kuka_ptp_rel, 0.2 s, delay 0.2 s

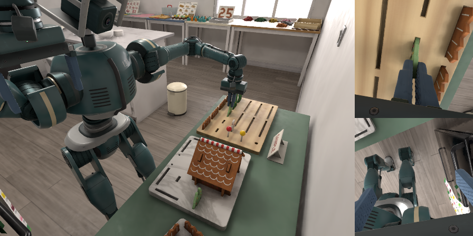R joints 157 55 -106 112 -39 112 -118, 270 -239 393, 0 0 -100, 0 -100 0, 110. L joints 100 93 -102 109 89 -88 -67, 347 477 76, 0 -1 -100, -99 -13 0, 6. Torso joints 364. Base. Camera 700 -355 573, -54 64 -55, 77 64 -1

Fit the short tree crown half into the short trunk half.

L: PTP_REL {A1 1.84, A2 -1.56, A3 3.56, A4 0.42, A5 2.00, A6 -4.96, A7 2.58}
L: GRIP(0.0)
